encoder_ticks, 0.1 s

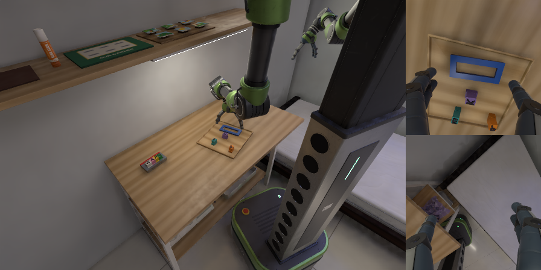R joints 37 39 57 39 -107 75, 599 -520 249, 4 -2 -100, -24 -97 1, 126, tips 0 -75 146, 12 74 147, -12 74 147. L joints -6 -2 84 29 -109 49, 392 140 60, 2 1 -100, -76 -65 -2, 126, tips 0 72 145, 12 -72 147, -12 -72 147. Torso joints 761. Base. Camera -402 592 757, 72 -26 -65, -39 -92 -6
2463,2490,2701,2492,830,2900,126,0,-75,146,12,74,147,-12,74,147,1983,2028,3008,2376,807,2608,126,0,72,145,12,-72,147,-12,-72,147,761,0,0,2048

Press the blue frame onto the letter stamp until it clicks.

2463,2490,2702,2493,829,2900,126,0,-75,146,12,74,147,-12,74,147,1968,2045,2976,2374,799,2581,126,0,72,145,12,-71,146,-12,-71,147,761,0,0,2048
